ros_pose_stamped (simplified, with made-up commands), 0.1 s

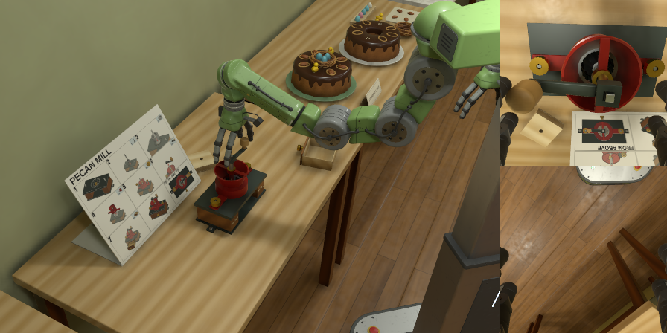R 342 -185 1082, 0 0 -100, 0 100 0, 126, tips 18 -74 147, 18 74 147, -18 74 147, -18 -74 147. L 373 609 1034, -1 1 -100, -75 67 2, 126, tips 18 71 147, 18 -71 147, -18 -71 147, -18 71 147. Base. Camera -929 876 2078, 74 -18 -64, -23 -97 1
right_pose: {position: {x: 0.3415, y: -0.1852, z: 1.0818}, orientation: {x: 0.000, y: -1.000, z: 0.000, w: 0.000}}
right_gripper: {position: 0.1261}
right_thumb: {thumb_x: 0.0184, thumb_y: -0.0738, thumb_z: 0.1467}
right_index: {index_x: 0.0184, index_y: 0.0736, index_z: 0.1467}
right_middle: {middle_x: -0.0184, middle_y: 0.0736, middle_z: 0.1467}
right_ring: {ring_x: -0.0184, ring_y: -0.0736, ring_z: 0.1467}
left_pose: {position: {x: 0.3725, y: 0.6094, z: 1.0344}, orientation: {x: 0.409, y: -0.913, z: -0.008, w: 0.001}}
left_gripper: {position: 0.1261}
left_thumb: {thumb_x: 0.0183, thumb_y: 0.0711, thumb_z: 0.1467}
left_index: {index_x: 0.0184, index_y: -0.0715, index_z: 0.1468}
left_middle: {middle_x: -0.0184, middle_y: -0.0709, middle_z: 0.1470}
left_ring: {ring_x: -0.0184, ring_y: 0.0713, ring_z: 0.1469}
base: {forward: 0.0000, left: 0.0000, turn_left: 0.000}

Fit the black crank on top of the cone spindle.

right_pose: {position: {x: 0.3416, y: -0.1850, z: 1.0818}, orientation: {x: 0.000, y: -1.000, z: 0.000, w: 0.000}}
left_pose: {position: {x: 0.3737, y: 0.6113, z: 1.0342}, orientation: {x: 0.408, y: -0.913, z: -0.009, w: 0.001}}
left_thumb: {thumb_x: 0.0184, thumb_y: 0.0711, thumb_z: 0.1467}
left_index: {index_x: 0.0184, index_y: -0.0717, index_z: 0.1465}
left_middle: {middle_x: -0.0184, middle_y: -0.0715, middle_z: 0.1468}
left_ring: {ring_x: -0.0184, ring_y: 0.0714, ring_z: 0.1469}
